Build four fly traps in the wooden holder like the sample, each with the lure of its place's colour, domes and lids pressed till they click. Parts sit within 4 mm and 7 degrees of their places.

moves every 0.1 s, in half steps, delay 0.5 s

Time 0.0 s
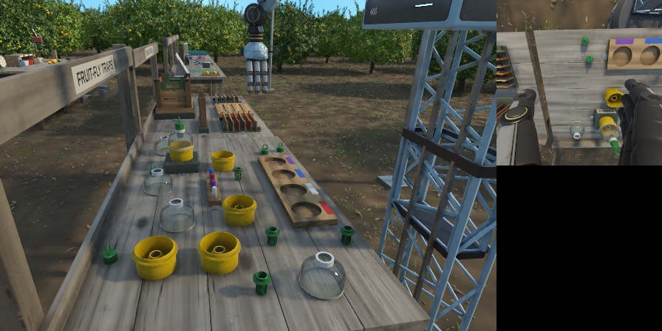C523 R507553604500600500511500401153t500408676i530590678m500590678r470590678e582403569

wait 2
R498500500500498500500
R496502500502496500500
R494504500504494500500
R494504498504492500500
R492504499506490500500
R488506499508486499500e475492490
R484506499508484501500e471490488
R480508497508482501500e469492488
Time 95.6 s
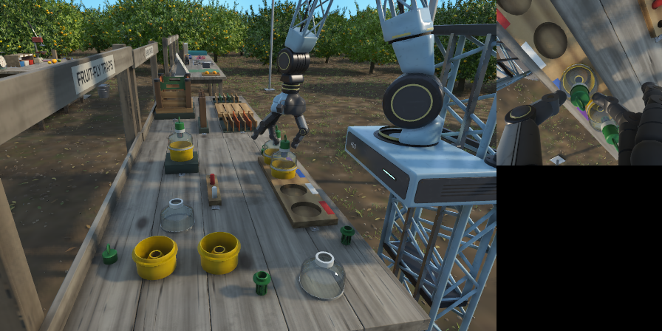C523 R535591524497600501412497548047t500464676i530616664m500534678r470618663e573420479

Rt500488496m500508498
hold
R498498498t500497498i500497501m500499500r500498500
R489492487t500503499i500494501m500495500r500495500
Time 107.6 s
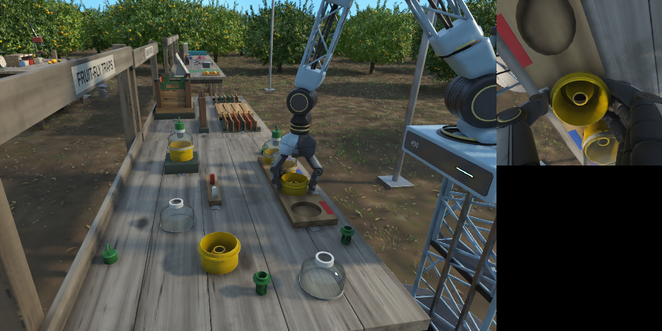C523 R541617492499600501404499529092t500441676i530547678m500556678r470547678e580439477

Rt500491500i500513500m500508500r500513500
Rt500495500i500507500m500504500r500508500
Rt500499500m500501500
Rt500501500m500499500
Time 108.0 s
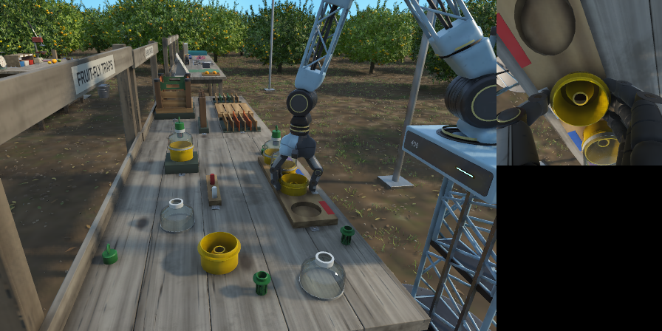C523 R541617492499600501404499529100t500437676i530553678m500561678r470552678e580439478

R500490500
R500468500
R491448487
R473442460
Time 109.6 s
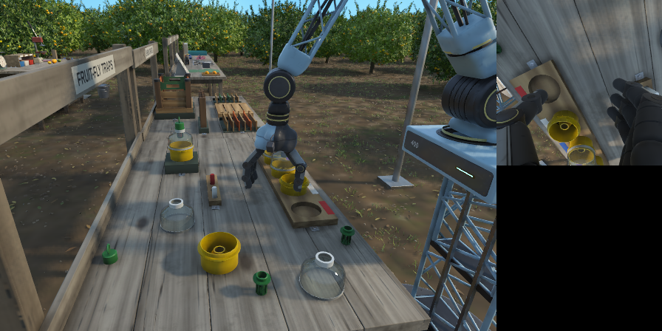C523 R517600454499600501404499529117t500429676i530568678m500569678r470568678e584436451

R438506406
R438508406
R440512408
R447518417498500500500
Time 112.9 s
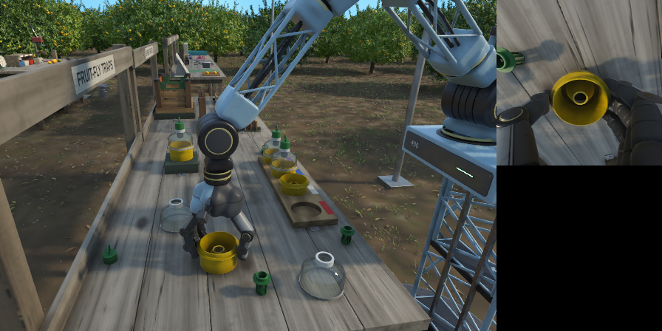C523 R486617404500600499404500529090t500443677i530549678m500556678r470548678e563463424

R583476575
R585484577
R585490579
R585494579
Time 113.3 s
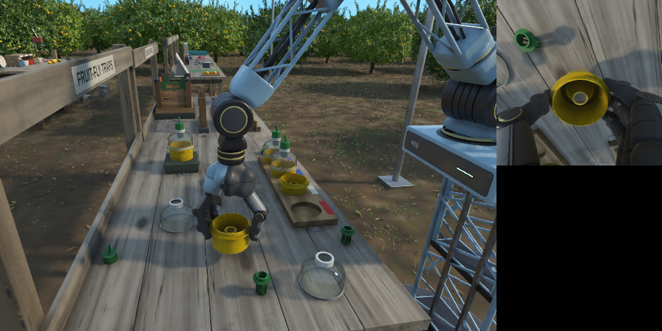C523 R496606414499600500404499529088t500443676i530547678m500555678r470546678e572451429

R587498577
R587502577
R585508577500500500500
R583514577
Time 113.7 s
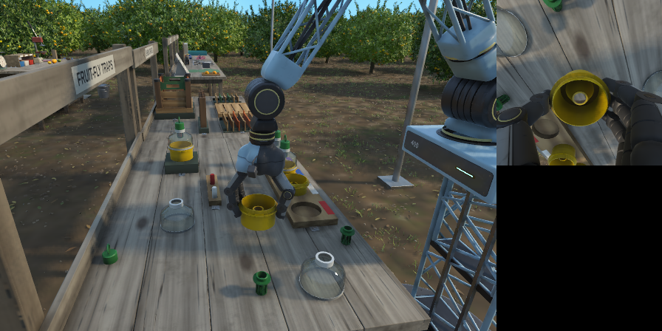C523 R513602430499600500404499529088t500443676i530547678m500554678r470546678e582440439

R577518569
R564522558
R545526539
R528526524
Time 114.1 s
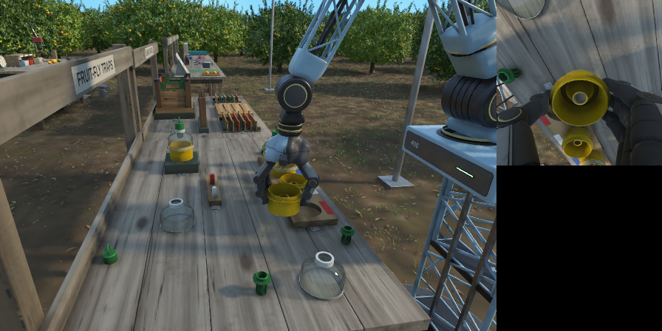C523 R531603446498600500404498529088t500443676i530547678m500554678r470546678e589433448

R511516511
hold
R500500500
hold
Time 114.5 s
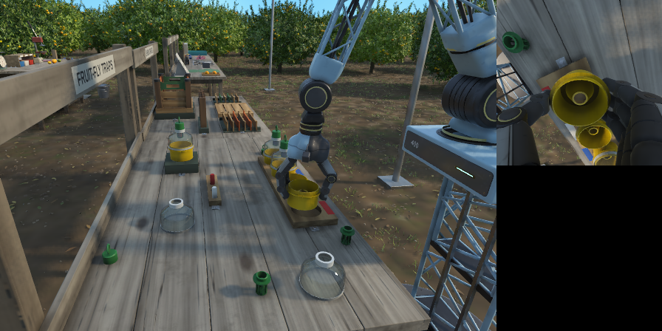C523 R545608459498600500404498529088t500443676i530547678m500554678r470546678e590432456

hold
R502508500
R506516498
R504520498
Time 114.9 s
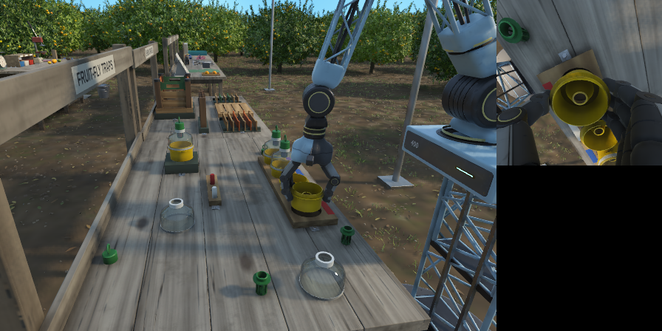C523 R546610460499600500404499529088t500443676i530547678m500554678r470546678e588433457

R502520500
R500520500
R500518500
R500514500
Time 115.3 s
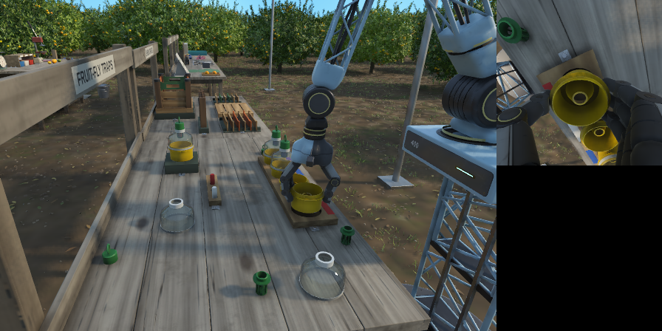C523 R547612460499600500404499529088t500443676i530547678m500554678r470546678e587434457

R500508500
hold
hold
hold
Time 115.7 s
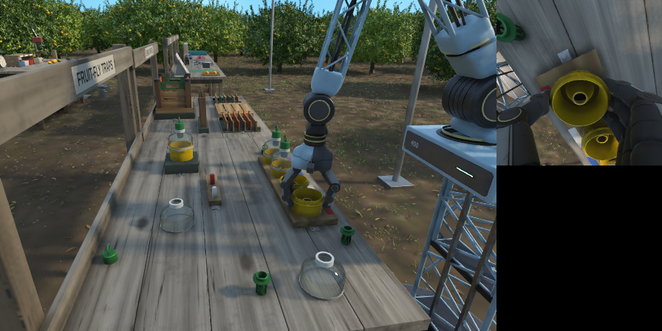C523 R547616460499600500404499529088t500443676i530547678m500554678r470546678e583436457

Rt500509501i500500501m500489500r500502501
R500500500t500500503i500518503m500501503r500523502
Rt500480504i500545498m500516503r500544498
Rt500471502i500562486m500531501r500562486
Rt500469498i500550484m500527499r500550484
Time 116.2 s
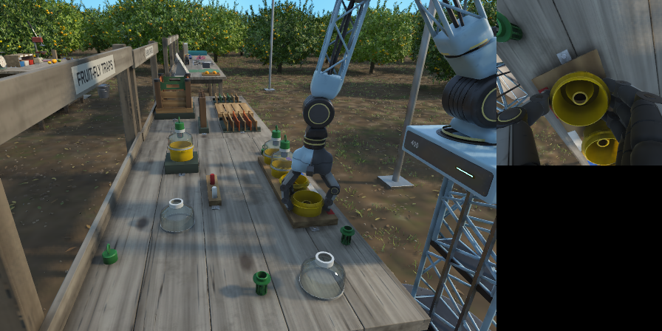C523 R547617460499600500404499529088t500443676i530547678m500554678r470546678e582437457

Rt500479496i500529486r500531485
Rt500491498i500515490m500509498r500514490
Rt500494498i500511491m500506498r500507494
Rr500511491
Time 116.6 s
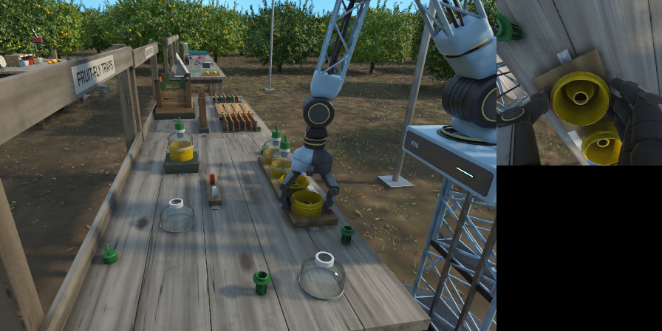C523 R547617460499600500404499529119t500428680i530587677m500570681r470587677e582437457

R496490500t500502499i500506496m500497499r500509492
R488470499t500506500m500493500
R470454496t500510500m500490500
R447448491t500510500m500490500
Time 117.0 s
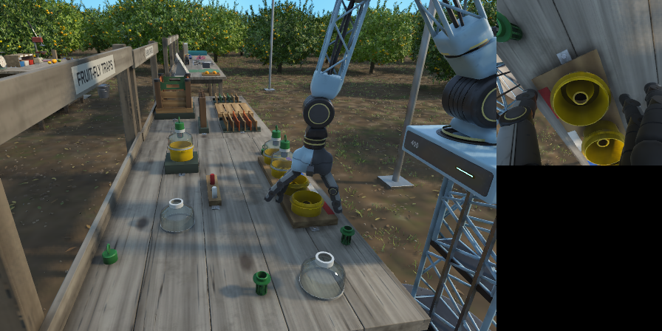C523 R547617460499600500404499529153t500409677i530619661m500590679r470616665e582437457

R423452489t500510499m500490499
R409458486t500508499m500490499
R403466486t500507500m500490500
R399472486t500506500m500489500
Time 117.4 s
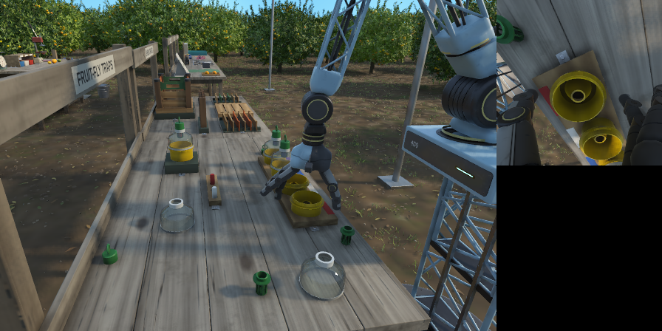C523 R544612459499600500404499529146t500414677i530625657m500583678r470624657e586434456

R397478485t500507500m500489501
R397482485t500507499m500488500
R397486485t500508499m500488500
R395488485t500508500m500489500
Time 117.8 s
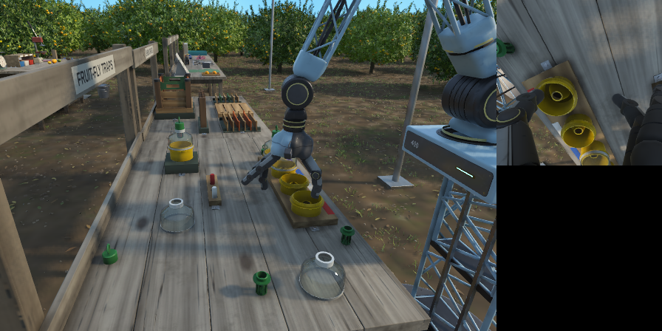C523 R526602456499600500404499529122t500424676i530625657m500570678r470625657e586434454

R395490485500500500500t500509500m500489500
R395492485t500509500m500489500
R397496485t500510500m500488500
R397498485t500510500m500495500
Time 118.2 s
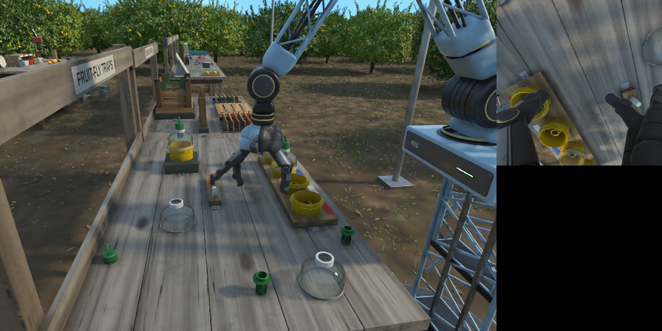C523 R505598453500600500404500529101t500432676i530625657m500556678r470625657e579440451

R395502485t500509500m500495500
R395506485t500509500m500496500
R401510486t500510500
R413514488t500511500
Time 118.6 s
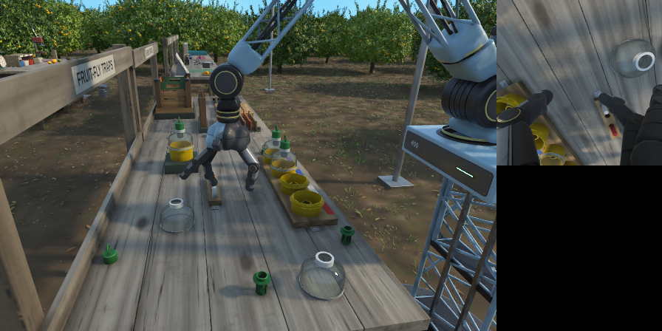C523 R483597450500600500404500529078t500442676i530625657m500543678r470625657e568449449

R433518490t500502500i500499501m500495499r500499501
R455522493t500505499i500496503m500490498r500495504
R476518498t500502500i500500499m500501500r500500501
R492510499t500502500i500501499m500501500r500501499
